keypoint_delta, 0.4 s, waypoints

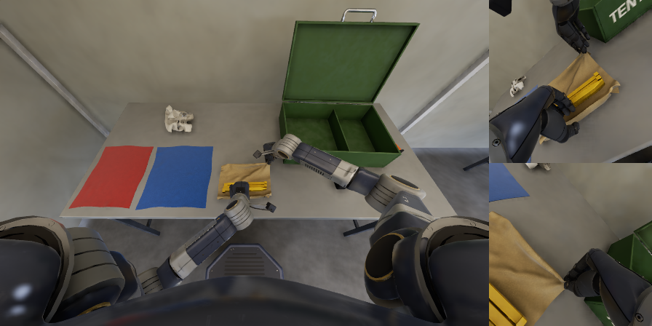R 111 650 430, 3 100 -9, -25 10 96, 0, tips 12 39 125, 18 50 125, 3 48 126, -12 47 122, -28 49 109. L -3 674 261, -1 100 8, 0 8 -100, 21, tips 15 -30 124, 21 -66 125, 4 -66 125, -12 -67 121, -28 -69 109. Base. Head 0 57. Camera 704, 0 84 54, 100 0 0

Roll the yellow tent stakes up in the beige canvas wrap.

R500500500t506530487i501484493m502492496r500501500l500500500 L499513502503501493502501502t500501501i500500501m500500501r500501500l500501500 B500500500 E501500
